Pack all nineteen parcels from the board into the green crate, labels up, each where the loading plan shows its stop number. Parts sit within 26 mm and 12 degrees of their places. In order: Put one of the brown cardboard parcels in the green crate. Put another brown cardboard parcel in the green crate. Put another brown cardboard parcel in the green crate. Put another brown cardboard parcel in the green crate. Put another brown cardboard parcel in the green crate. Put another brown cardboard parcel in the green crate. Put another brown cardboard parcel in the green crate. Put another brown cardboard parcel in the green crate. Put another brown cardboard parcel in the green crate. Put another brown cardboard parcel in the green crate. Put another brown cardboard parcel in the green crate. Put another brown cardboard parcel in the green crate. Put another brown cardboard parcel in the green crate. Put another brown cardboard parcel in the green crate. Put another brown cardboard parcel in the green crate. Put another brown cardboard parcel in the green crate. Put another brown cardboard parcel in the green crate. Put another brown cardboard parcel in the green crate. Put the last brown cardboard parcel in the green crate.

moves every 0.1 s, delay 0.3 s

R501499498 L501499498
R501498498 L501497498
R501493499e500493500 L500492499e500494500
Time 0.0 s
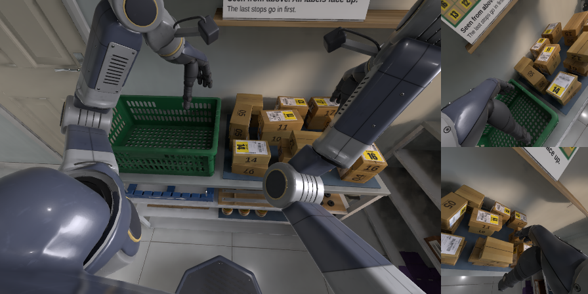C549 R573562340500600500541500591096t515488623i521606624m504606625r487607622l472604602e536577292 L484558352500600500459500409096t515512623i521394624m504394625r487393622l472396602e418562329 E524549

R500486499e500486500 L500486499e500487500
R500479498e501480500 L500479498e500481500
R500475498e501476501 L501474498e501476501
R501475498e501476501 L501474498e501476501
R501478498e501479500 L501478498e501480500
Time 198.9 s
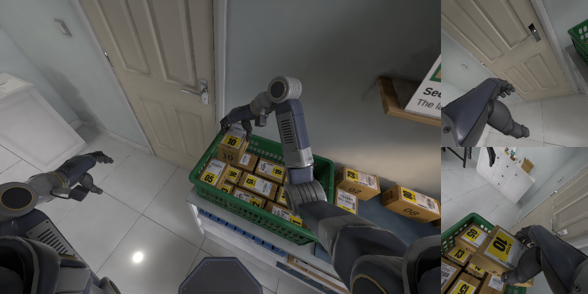C550 R513609358500600500409500542079t514501625i521595626m504595625r487596621l473592608e557610298 L404616320500597525499525403086t515503625i521402625m504403625r487402622l473403606e428631240 E500550

R498523527
R498528533t502527499r500495501
R499525530
R499518521
R499508511
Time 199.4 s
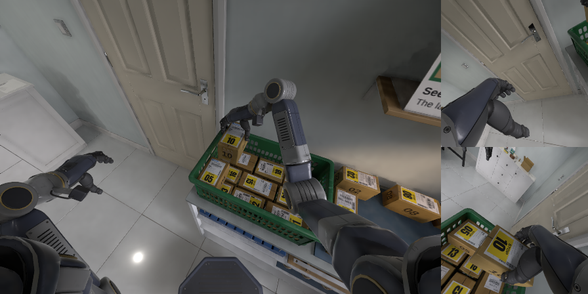C550 R512617368500600500409500542079t514501625i521595626m504595625r487596621l473592608e557608300 L404616320500597525499525403086t515503625i521402625m504403625r487402622l473403606e428631240 E500550

hold
hold
hold
R503506501501500500500t499527499r500497500
R504514504502500500500
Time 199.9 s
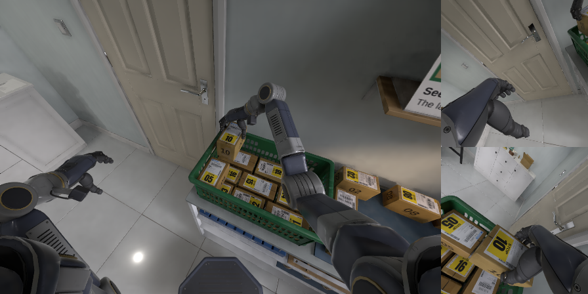C550 R512624376500600500409500542079t516501625i521595626m504595626r487595622l473592608e556606302 L404616319500597525499525403086t515503625i521402625m504403625r487402622l473403606e428631240 E500550

R503521502
R502524500
R501525499
R501525499
R500525498
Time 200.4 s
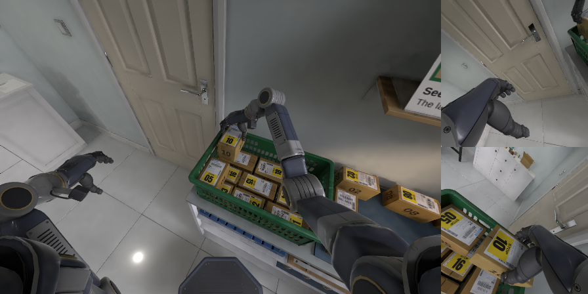C550 R513631377500600501409499542079t515501625i521595626m504595626r487596622l473592608e556609299 L404616320500597525499525403086t515503625i521402625m504403625r487402622l473403606e428631240 E500550

R501524498
R501518499
R501511499
R500504499501500500500
hold
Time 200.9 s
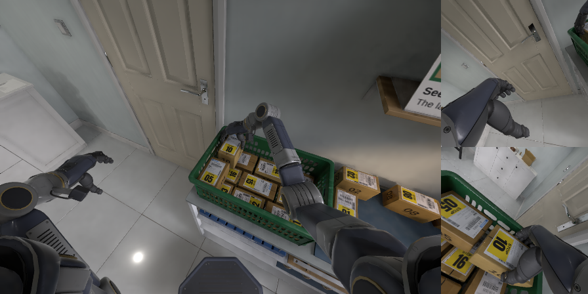C550 R513645377500600501409500542079t515501625i521595626m504595626r487596622l473592608e555612296 L404616320500597525499525403086t515503625i521402625m504403625r487402622l473403606e428631240 E500550

hold
R501500499t500513501i500493501m500496500r500498500
Rt501500500i500499500m500499500r500499500
Rt500499500i500501500m500501500r500502500l500502500
Rt500498500i500503500m500503500r500503500
Rt500497500i500502501m500504500r500504500l500504499
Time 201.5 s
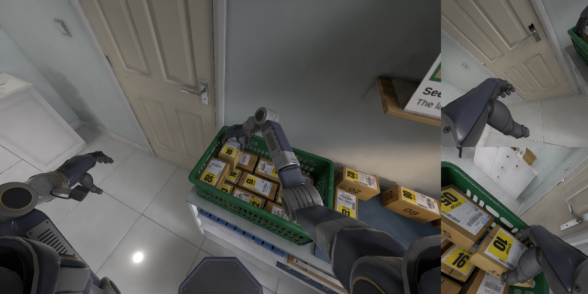C550 R513647377500600502409499542082t515499624i521596626m504596625r487596622l473592608e555613296 L404616320500597525499525403086t515503625i521402625m504403625r487402622l473403606e428631240 E500550

Rt500494500i500505500m500505500r500504500l500506497
Ri500503500m500503500r500503500l500508496
Rl499506497
R501499498501500503500l499504498
R503498498503500508500
R504498498505500512500
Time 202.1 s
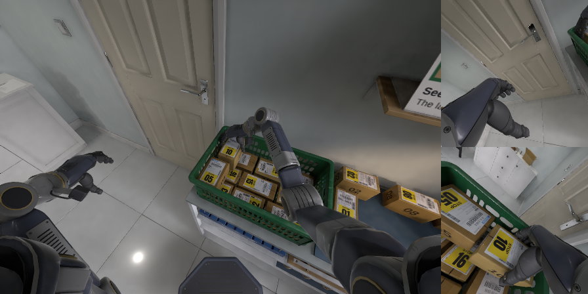C550 R513647377500600502409499542095t515492624i521602625m504601626r487601622l473599605e555613296 L404616320500597525499525403086t515503625i521402625m504403625r487402622l473403606e428631240 E500550

R505498497506501514500
R505498497507501515500
R505498497507501516500
R505498498506500515500
R505498498506501514500
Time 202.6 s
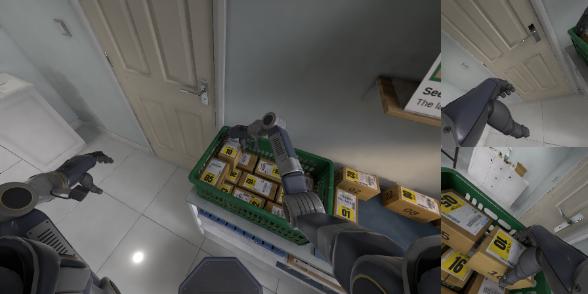C550 R514647377482598510412479542094t515492624i521602626m504601626r487601622l472600605e557618289 L404616320500597525499525403086t515503625i521402625m504403625r487402622l473403606e428631240 E500550

R504499498504501510500t500508500i500494500m500492500r500492500l500495502
R502500498502500505500t500511500i500491500m500489500r500490500
Rt500508500i500492500m500496500r500496500l500498501
R501499498i500499500m500500499r500497500l499499501
R498499500t500505501i500501500m500501500
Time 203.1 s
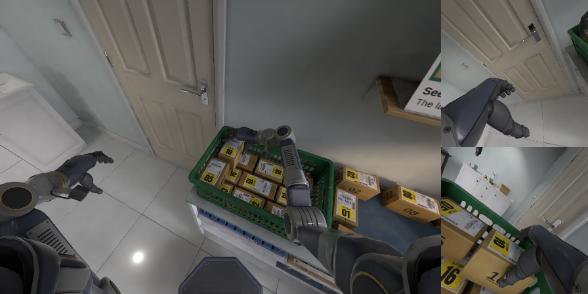C550 R515646377460589520420455539085t515497625i521597626m504597626r487597622l473596606e557622284 L404616320500597525499525403086t515503625i521402625m504403625r487402622l473403606e428631240 E500550

R492501503i500501500
R487502505t500507500i500497500m500497500r500496500l500497501
R485502506t500505500l500498501
R489501504
R495500501t500495499i500501499m500501500r500504500l500503499
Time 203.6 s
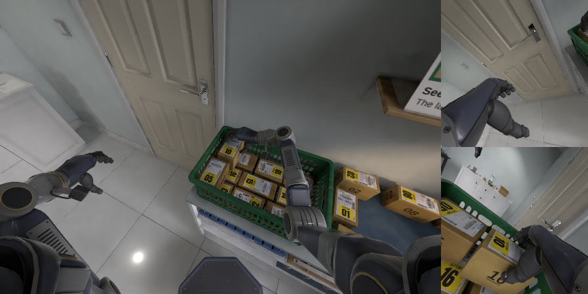C550 R513646378459589520420455539075t515503625i521594626m504594625r487592622l472593608e556621285 L404616320500597525499525403086t515503625i521402625m504403625r487402622l473403606e428631240 E500550

Rt500494499m500501500
Rt500495499
Rt500498500
R502494499t500500501 L506500502500499500500t500507499i500495500m500494500r500493500l499494497
R504483497 L516501508499498500500
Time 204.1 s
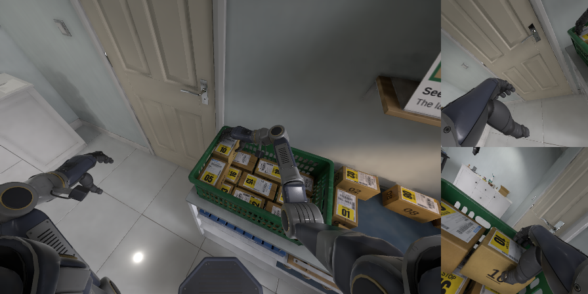C550 R509647379459589520420455539076t515501624i521592625m504592625r487593622l472594608e555620286 L404616320500597525499525403086t515503625i521402625m504403625r487402622l473403606e428631240 E500550

R510475493500501500500t500502500 L527503515498496500500i500496500m500495500r500495500
R517475488499504500500 L538505520497495499500
R526478482499508499500 L544506524497494499500
R536484475498513499500 L546506525498493500500
R541488470497516499500 L546506525498494500500
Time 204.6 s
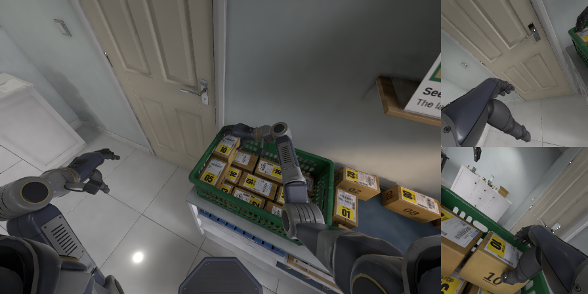C550 R512639378460589520420455540076t515501625i521592625m504592625r487593622l472594607e557622284 L412617325499598522504522403096t515510624i521397625m504397625r487396622l472398604e430631242 E500550

R542489468497516498500 L545505525497494499500e478493526
R542489469497516498500 L544506526497493499500e475489535
R542489469496516498500 L544506526497493499500
R542489469496516498500 L545506526498494499500
R543489469497516498500 L546506526498494499500
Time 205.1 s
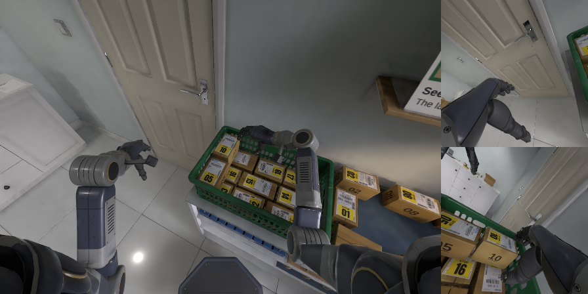C550 R532631364468591526433459561076t515502624i521592625m504592625r487593622l472594607e558629267 L436621339498599516516516403096t515510624i521397625m504397625r487396622l472398604e422628255 E500550

R543489469497516498500 L546506525497493499500
R542489469496516498500 L545506525497493498500
R542490470496517498500 L545506525497494498500e518481544
R542489470497517498500 L545506526498494499500e523479541
R542489469497516498500 L544506526498494499500e529479537
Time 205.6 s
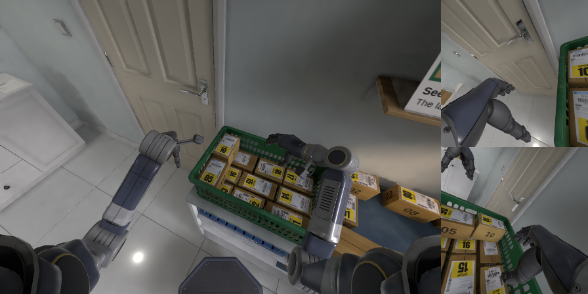C550 R556625347480594529454465581076t515502624i521592625m504592625r487593622l472594607e556632255 L461624353497599510528510405096t515510624i521397625m504397625r487396622l472398604e424620280 E500550

R543489469497516498500 L545506525497494499500e533479532
R542489470496516498500 L545506524497494499500e537477529
R542489470496516498500 L544506525498494499500
R537490473497514498500 L538505522498494499500
R529492479498511499500 L530504517498496499500
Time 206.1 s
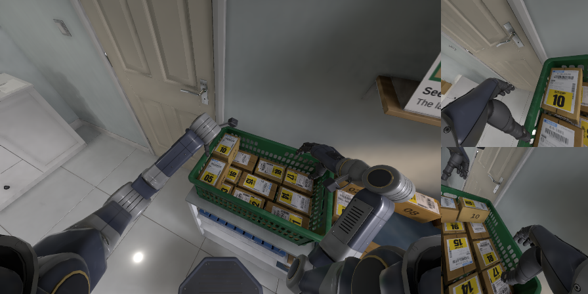C550 R579620331492596528481471594076t515502624i521592625m504592625r487593622l472594607e556632253 L485628367498600504540504408096t515510624i521397625m504397625r487396622l472398604e440608300 E500550

R519495486498507499500 L519503511499498499500
R507497493499503499500
hold
hold
R499499500500500500500 L499499499
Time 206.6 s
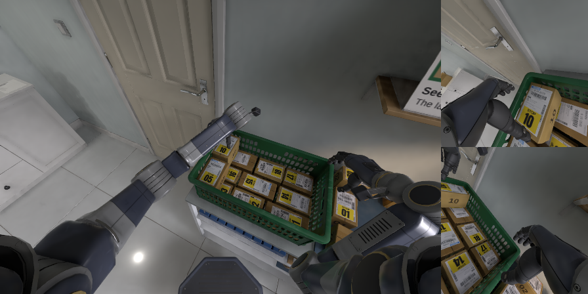C550 R595616320500597525500475597076t515502624i521592625m504592625r487593622l472594607e558632255 L501631377499600499547500412096t515510624i521397625m504397625r487396622l472398604e454600306 E500550

B499497497
B497490489
B495479478
B492467467
B488457457
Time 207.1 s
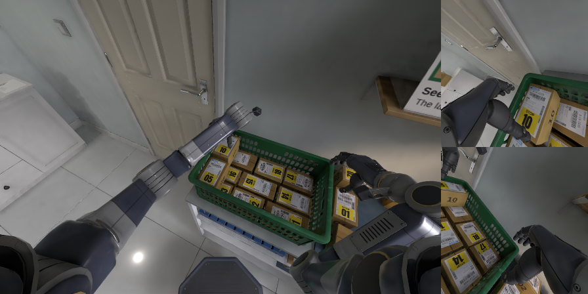C550 R595616320500597525500475597076t515502624i521592625m504592625r487593622l472594607e560632254 L502631377500600500547500412096t515510624i521397625m504397625r487396622l472398604e456600306 E500550

B486450450
B484446444
B483443441
B483443441
R498499498 B484445443
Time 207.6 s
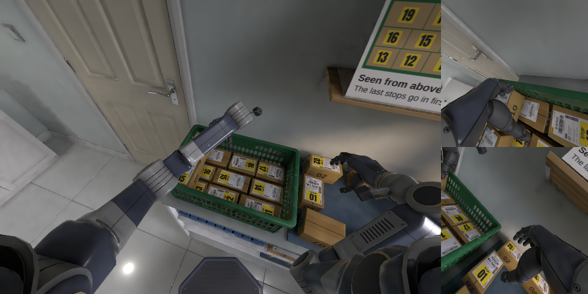C550 R595616320500597525500475597076t515502624i521592625m504592625r487593622l472594607e562632253 L502631377499600500547500412096t515510624i521397625m504397625r487396622l472398604e459600306 E500550

B485449447
B487455453
B490464462
B493474473
B496485484
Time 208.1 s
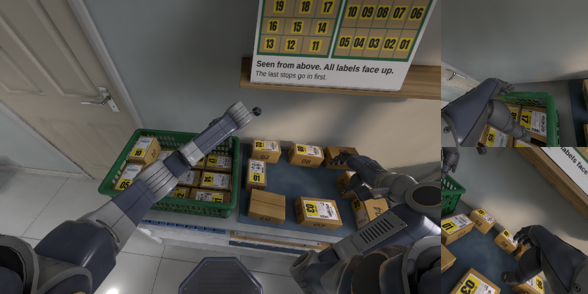C550 R594616320499597525500475597076t515502624i521592625m504592625r487593622l472594607e560632253 L501631377499600500547500412096t515510624i521397625m504397625r487396622l472398604e456600306 E500550

B499493493
B502491491
B504482481
B506470468
B507459457
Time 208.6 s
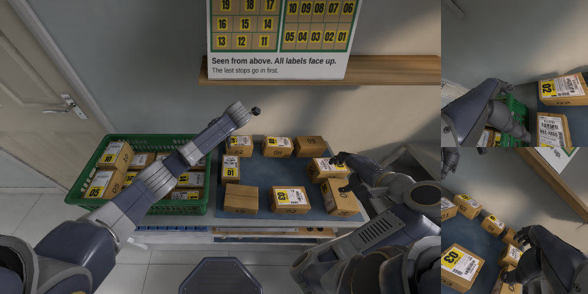C550 R594616320500597525500475597076t515502624i521592625m504592625r487593622l472594607e559632255 L501631377499600500547500412096t515510624i521397625m504397625r487396622l472398604e454600307 E500550

B508451449
B509446443
B509443439
B509441437
B509443439
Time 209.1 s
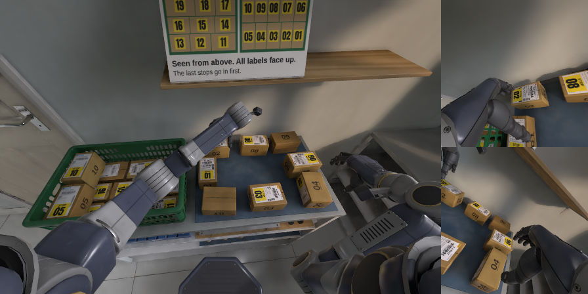C550 R595616320500597525500475597076t515502624i521592625m504592625r487593622l472594607e562632254 L502631377499600500547500412096t515510624i521397625m504397625r487396622l472398604e459600307 E500550

B509447443
B508452449
B507459457
B505469467
B504481479
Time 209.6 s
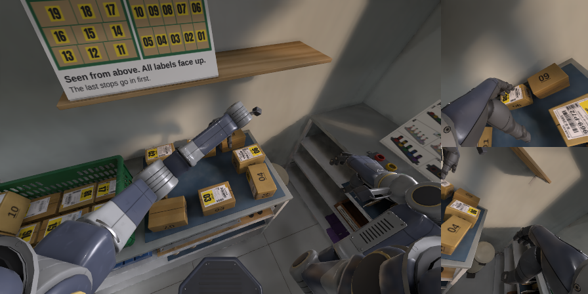C550 R595617320499597525500475597076t515502624i521592625m504592625r487593622l472594607e560632254 L501631377499600500547500412096t515510624i521397625m504397625r487396622l472398604e457600307 E500550

B502492491
hold
hold
hold
hold
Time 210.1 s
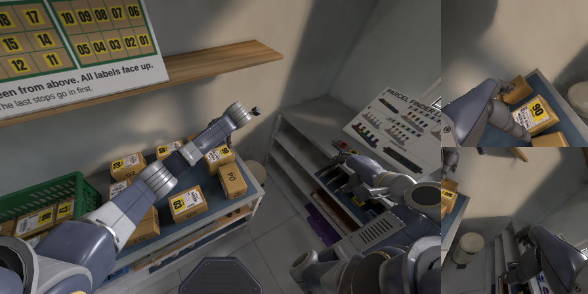C550 R594616320499597525500475597076t515502624i521592625m504592625r487593622l472594607e557632255 L500631377499600500547500412096t515510624i521397625m504397625r487396622l472398604e452600306 E500550

hold
hold
hold
hold
L496509498
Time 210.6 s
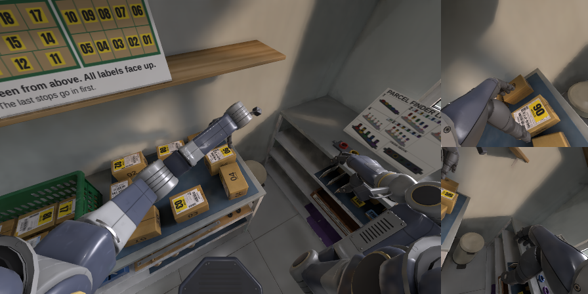C550 R595616320500597525500475597076t515502624i521592625m504592625r487593622l472594607e558632255 L502631377499600500547500412096t515510624i521397625m504397625r487396622l472398604e454600306 E500550

L495521497
L493533497500499500500
L492538497
L492535496500498499500
L493526497
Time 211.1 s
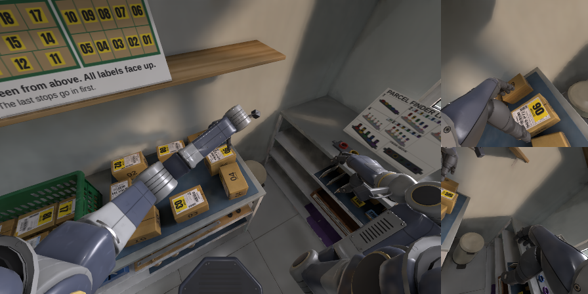C550 R595616320500597525500475597076t515502624i521592625m504592625r487593622l472594607e558632255 L500637377499600500547500412096t515510624i521397625m504397625r487396622l472398604e453603303 E500550

L496513498
hold
hold
hold
hold
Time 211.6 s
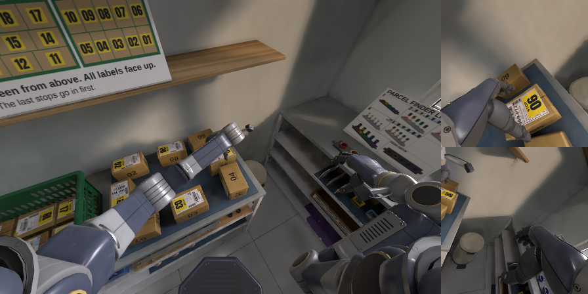C550 R595616320500597525500475597076t515502624i521592625m504592625r487593622l472594607e558632255 L498651376500600500549500413096t515510624i521397625m504397625r487396622l472398604e451608300 E500550

hold
L498499499
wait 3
L500509498501500500500
L500518498501501501500
L500521498
L500518499
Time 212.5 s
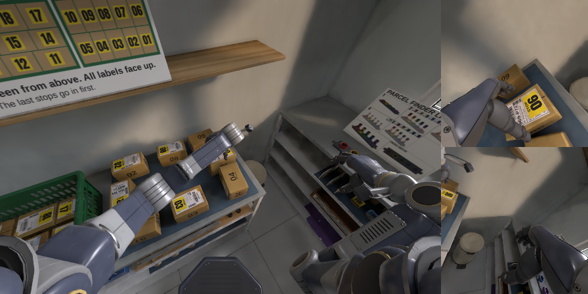C550 R595616320500597525500475597076t515502624i521592625m504592625r487593622l472594607e558632255 L497651376500600500549500413096t515510624i521397625m504397625r487396622l472398604e451608299 E500550

L499511499
L499503499
hold
Lt500494501i500503500m500504500r500504500l500503502
Lt500493501i500504500m500505500r500505500l500504502
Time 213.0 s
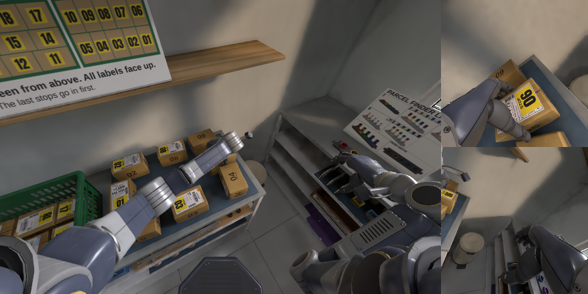C550 R595616320500597525500475597076t515502624i521592625m504592625r487593622l472594607e558632255 L498660375499600500548501412096t515510624i521397625m504397625r487396622l472398604e452610298 E500550

Li500505500m500505500r500505500
Lt500501500i500505500m500505500r500505500l500502501
Li500505500m500505500r500505500
Li500500501m500505500r500505500l500501501
Lt500492501i500501500m500499500r500505500l501505502
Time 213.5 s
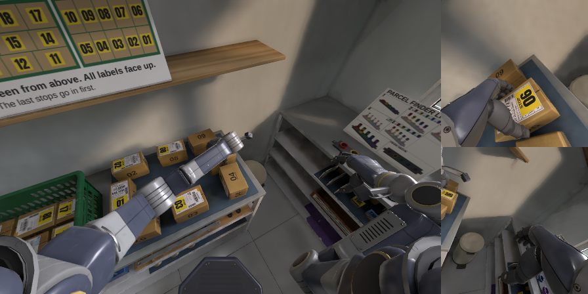C550 R595616320500597525500475597076t515502624i521592625m504592625r487593622l472594607e558632255 L498660375499600501548501412087t515505625i521403625m504402625r487402622l472402606e452610298 E500550

Lt500481502i500508501m500501500r500502500
Lt500471502i500514501m500504500r500503500
Lt500472501i500514501m500507500r500505501
Li499515501m500508500
hold
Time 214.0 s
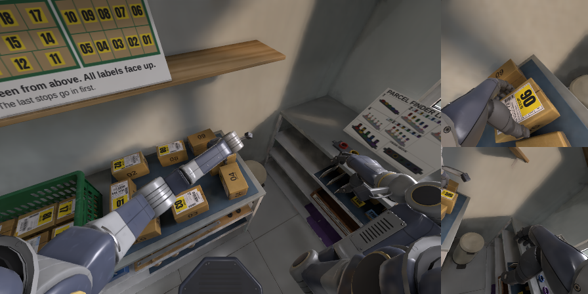C550 R595616320500597525500475597076t515502624i521592625m504592625r487593622l472594607e558632255 L498660375499600501548501412083t516502625i521404626m504404625r487404621l473409609e452610298 E500550

hold
L499487499r501505500
L499474499e496493507
L498460498500502499500
L496453496500505500500
L493458493500510500500t499474500
L490470490500515500500
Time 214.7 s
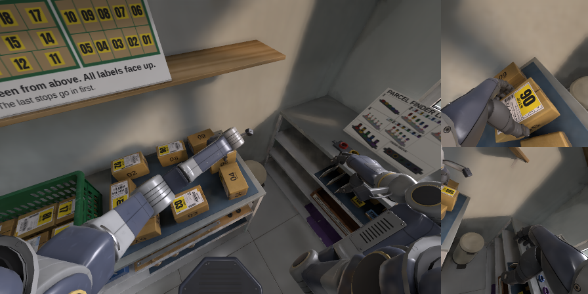C550 R595616320500597525500475597076t515502624i521592625m504592625r487593622l472594607e558632255 L498650375499600501547501412083t516502625i521404626m503404625r487404621l473409609e450608300 E500550

L489480488500518500500
L489486488500518500500
L489489489500518500500e478506492
L489489489500518500500t498474501i500516501e478504492
L489489488500518500500
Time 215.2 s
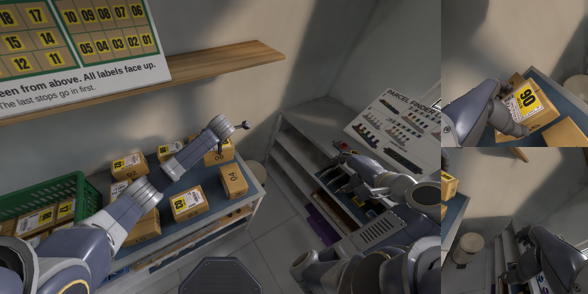C550 R595616320500597525500475597076t515502624i521592625m504592625r487593622l472594607e558632255 L493635370499600501522501402083t516502625i521404626m503404625r487404621l473409608e440610297 E500550

L490489488500518500500
L489489488500518500500
L489489489499518500500
L489489489499518500500
L490489489500518500500
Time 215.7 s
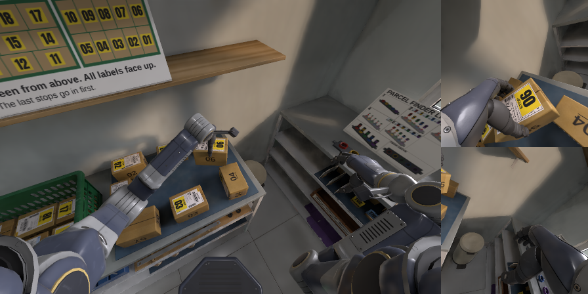C550 R595616320500597525500475597076t515502624i521592625m504592625r487593622l472594607e558632255 L488630365500600502487502401083t515502625i521405626m504404625r487404621l473409608e430613292 E500550

L490489488500518499500
L489489488500518499500e484498495
L489489488500518500500
L489489489500518500500
L490488489500518500500
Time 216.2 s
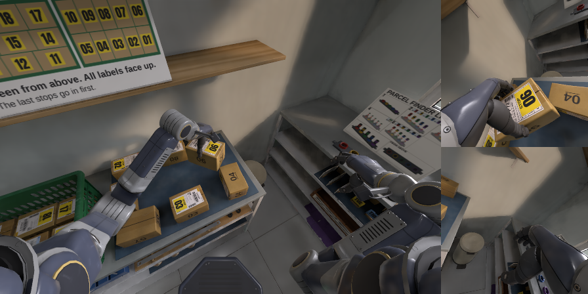C550 R595616320500597525500475597076t515502624i521592625m504592625r487593622l472594607e558632255 L482625359500600501454501411083t515502625i521405626m504404625r487404621l473409608e422614288 E500550

L490489488500518500500
L489489488500518500500
L489489489500518500500t500474501i500515501
L489489489499518500500
L490489488499518500500
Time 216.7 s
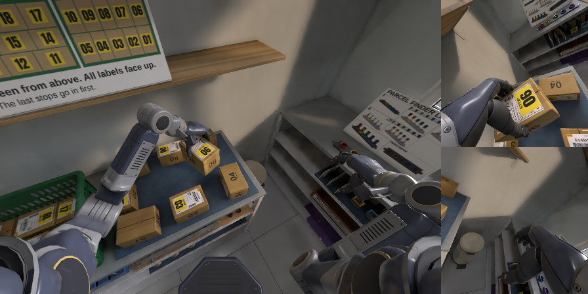C550 R595616320500597525500475597076t515502624i521592625m504592625r487593622l472594607e559632255 L477620353501600501427501432083t515502625i521405626m504404625r487404621l473409608e416612287 E500550

L490489488500518500500
L490489488500518500500
L489489489500518500500
L490489489500518500500e491489505
L490489488500518500500
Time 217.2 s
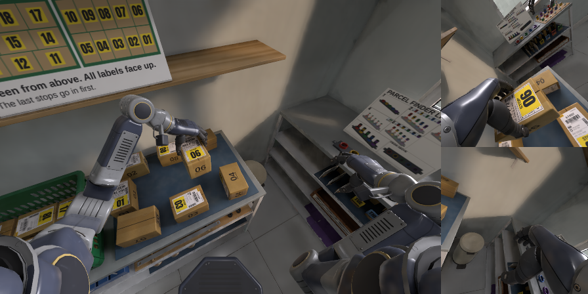C550 R595616320500597525500475597076t515502624i521592625m504592625r487593622l472594607e559632255 L471614347501600501407501464083t515502625i521405626m504404625r488404621l473409608e412608288 E500550

L490489488499518500500t501474501r500506501
L491490489499516500500
L492491491500514500500e492488505
L495494494500509500500e492490503
Lr500504500
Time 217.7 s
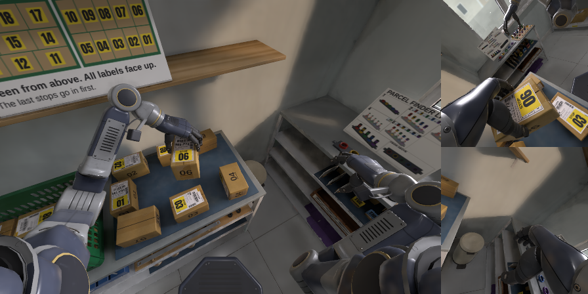C550 R595616320500597525500475597076t515502624i521592625m504592625r487593622l472594607e559632255 L466609342501600500400501493083t515503625i521405626m504404625r487405622l473409608e408603290 E500550

hold
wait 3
L501499498
hold
hold
L500499499
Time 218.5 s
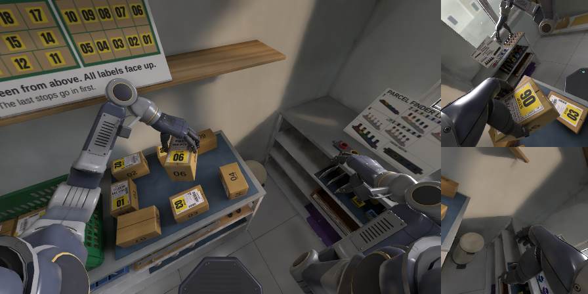C550 R595616320500597525500475597076t515502624i521592625m504592625r487593622l472594607e559632255 L465608340501600500400501501083t516503625i521405626m504404625r487404622l473409608e406601291 E500550

hold
B500501501
B499507508
B497517522
B494530538
B491541551
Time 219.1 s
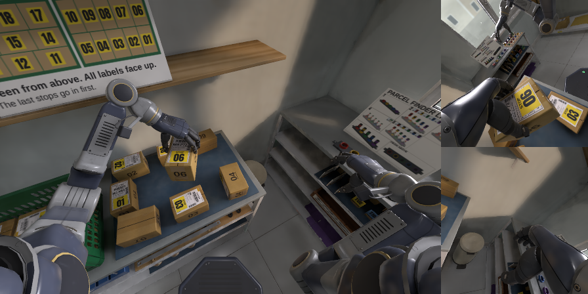C550 R595616320499597525500475597076t515502624i521592625m504592625r487593622l472594607e558632255 L465608340501600500400501501083t516503625i521405626m504404625r487404622l473409608e405601291 E500550

B488549561
B487554568
B487555570
R503500498 B487554569
B488550564
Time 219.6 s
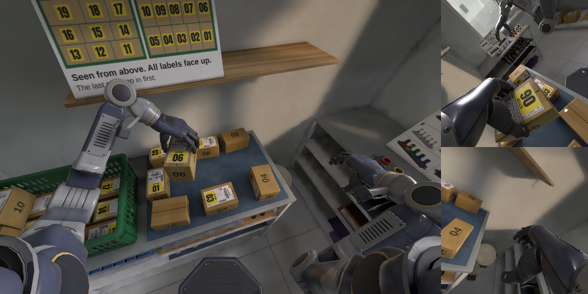C550 R595616320500597525500475597076t515502624i521592625m504592625r487593622l472594607e559632254 L464608340501600500400501501083t516503625i521405626m504404625r487404622l473409608e406601290 E500550

B490543555
Lt499475501i499516501m501507500r501505501 B493533542
L504498499500500501500 B496522528
B498509512
hold
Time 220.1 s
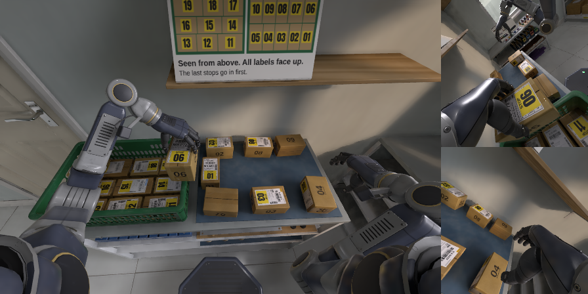C550 R596616320500597525500475597076t515502624i521592625m504592625r487593622l472594607e561632255 L466608340502600500400502501083t516503625i521405626m504404625r487404622l473409608e408601291 E500550

hold
Lr500504500
hold
hold
hold
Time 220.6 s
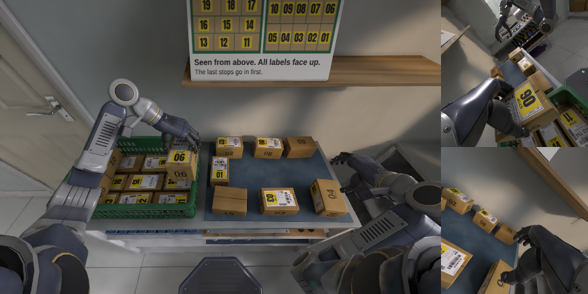C550 R595616320499597525500475597076t515502624i521592625m504592625r487593622l472594607e557632255 L465608340500600500400500501083t515503625i521405626m504404625r488404622l473409608e405601291 E500550

hold
L502499499
hold
L499499500
L495501507
